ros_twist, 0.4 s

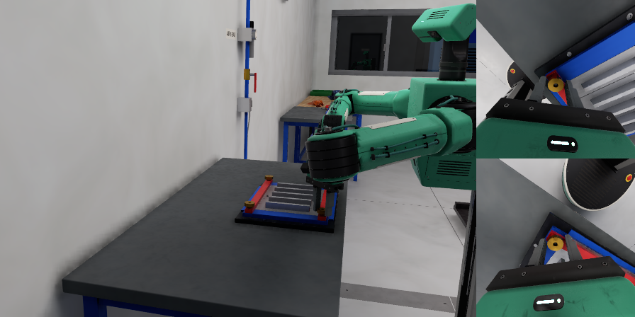R 394 -170 908, 0 0 -100, -67 74 0, 39. L 396 155 908, 1 0 -100, 73 -68 1, 39. Base. Camera 333 1441 1356, 24 -94 -23, -97 -25 1

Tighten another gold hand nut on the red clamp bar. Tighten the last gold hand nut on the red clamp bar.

right_twist: {linear: {x: 0.000, y: 0.001, z: -0.001}, angular: {x: -0.01, y: -0.01, z: 0.14}}
right_gripper: {position: 0.017}
left_twist: {linear: {x: 0.001, y: 0.000, z: -0.002}, angular: {x: 0.01, y: 0.01, z: 0.13}}
left_gripper: {position: 0.017}
cmd_vel: {linear: {x: 0.000, y: 0.000}, angular: {z: 0.000}}
